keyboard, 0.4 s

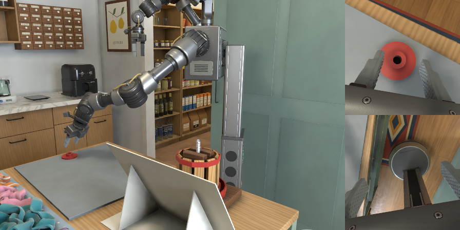R -199 43 1783, 0 100 0, 27 1 96, 110. L -521 476 1439, -49 82 28, 51 1 86, 54. Base. Camera 563, 0 22 97, 100 0 0

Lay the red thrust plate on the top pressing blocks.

R> d1 r1 s5 L> f3 s3
